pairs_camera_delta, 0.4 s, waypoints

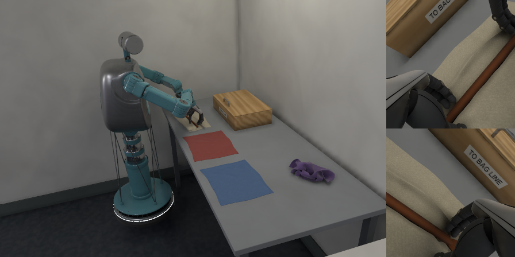R 8 -43 2201, -24 91 35, 93 11 35, 40, tips 15 19 124, 21 74 125, 4 74 125. L -68 -115 2362, -25 90 35, -93 -12 -35, 39, tips 15 -20 124, 21 -74 126, 4 -74 125. Base. Camera 963, -8 -89 -44

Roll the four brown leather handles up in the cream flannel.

R: position x=+0 y=-4 z=-2 rotation rx=-1.3 ry=-2.1 rz=+4.7 grip=+1 thumb thumb_x=+0 thumb_y=+0 thumb_z=+0 index index_x=+0 index_y=+0 index_z=+0 middle middle_x=+0 middle_y=+0 middle_z=+0 | L: position x=+0 y=-3 z=-2 rotation rx=-1.5 ry=-2.1 rz=+4.5 grip=+1 thumb thumb_x=+0 thumb_y=+0 thumb_z=+0 index index_x=+0 index_y=+0 index_z=+0 middle middle_x=+0 middle_y=+0 middle_z=+0 | base forward=+0 left=+0 turn_left=+0.0
